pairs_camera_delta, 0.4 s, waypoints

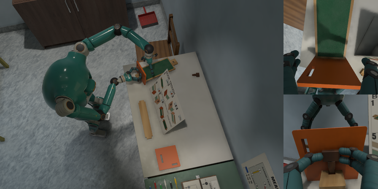R -13 -188 2002, 89 -36 27, 44 80 -40, 34, tips 0 -26 130, 12 26 130, -12 26 130. L 50 -234 1982, -2 45 89, 45 80 -40, 126, tips 0 87 138, 12 -85 140, -12 -84 140. Base. Camera 1827, -6 -43 -90

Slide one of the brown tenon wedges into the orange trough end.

R: position x=+4 y=+0 z=+8 rotation rx=-0.2 ry=+0.1 rz=+0.2 grip=-15 thumb thumb_x=+0 thumb_y=+14 thumb_z=-6 index index_x=+0 index_y=-11 index_z=-4 middle middle_x=+0 middle_y=-10 middle_z=-3 | L: position x=+0 y=+0 z=+0 thumb thumb_x=+0 thumb_y=+0 thumb_z=+0 index index_x=+0 index_y=+0 index_z=+0 middle middle_x=+0 middle_y=+0 middle_z=+0 | base forward=+0 left=+0 turn_left=+0.0
